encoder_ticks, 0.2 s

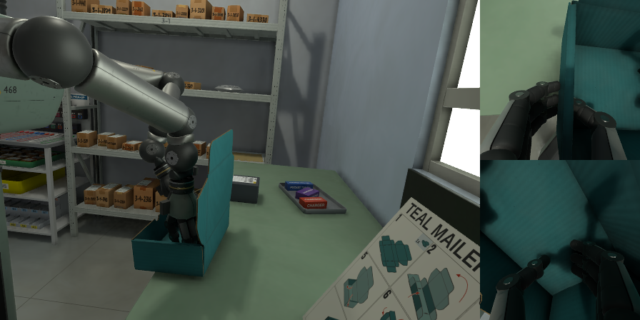R joints 91 12 -114 82 -65 3 -162, 556 -46 828, 3 2 -100, 80 -60 1, 31, tips 0 -25 144, 23 25 147, 0 24 146, -23 25 146. L joints 85 37 -118 117 -45 -49 -119, 536 128 830, 58 -9 -81, -10 -99 3, 5, tips 0 14 144, 23 -8 144, 0 -8 144, -23 -8 145. Torso joints 743. Base. Camera 738 -710 1218, -8 97 -23, 99 9 7
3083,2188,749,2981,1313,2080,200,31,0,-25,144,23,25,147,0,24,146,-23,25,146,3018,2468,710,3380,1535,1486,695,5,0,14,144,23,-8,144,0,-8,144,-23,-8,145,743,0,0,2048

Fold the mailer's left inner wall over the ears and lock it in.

3108,2260,794,3079,1337,2059,241,38,0,-29,145,23,27,147,0,27,147,-23,27,146,3015,2466,712,3384,1529,1478,705,0,0,4,139,23,-1,141,0,-2,142,-23,2,141,743,0,0,2047
